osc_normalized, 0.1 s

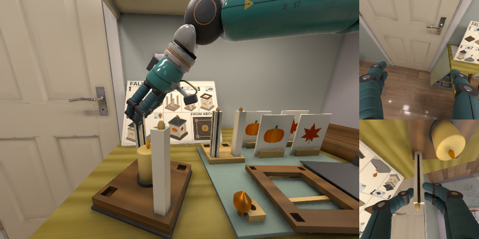R 492 97 152, 21 61 -77, -95 30 -3, 14, tips 0 -16 144, 12 15 146, -12 14 146. L 317 472 316, 75 15 -64, 21 -98 1, 126, tips 0 75 145, 12 -74 147, -12 -74 147. Base. Head 0 14. Camera 199 0 215, 97 0 -24, 0 -100 0

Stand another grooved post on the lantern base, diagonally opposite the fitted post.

[0.000, 0.000, 0.000, 0.000, 0.000, 0.000, 1.00, 0.000, 0.000, 0.000, 0.000, 0.000, 0.000, 0.000, 0.000, 0.000, 0.000, 0.000, 0.000, 0.000, 0.000, 0.000, -1.00, 0.000, 0.000, 0.000, 0.000, 0.000, 0.000, 0.000, 0.000, 0.000, 0.000, 0.000, 0.000, 0.000, 0.000]
